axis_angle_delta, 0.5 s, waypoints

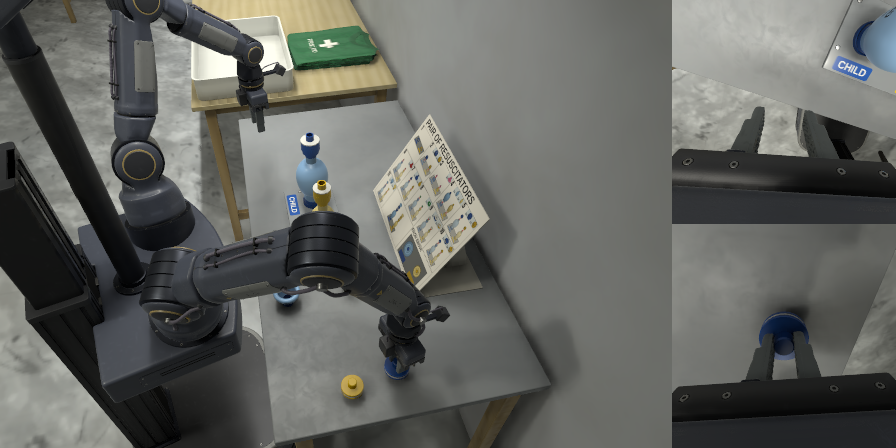R 436 -377 765, 0 0 -100, 0 -100 0, 20. L 402 378 942, 0 0 -100, 0 -100 0, 42. Base. Camera 94 -796 1749, 30 63 -72, 90 -44 -1

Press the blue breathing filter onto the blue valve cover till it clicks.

right position: 0.1 1.9 4.8; rotation: 0.02 -0.04 1.00 0.4; gripper: 0.9
left position: 0.0 0.0 0.0; rotation: 0.10 -0.99 -0.11 0.1
base: 0.0 0.0 0.0
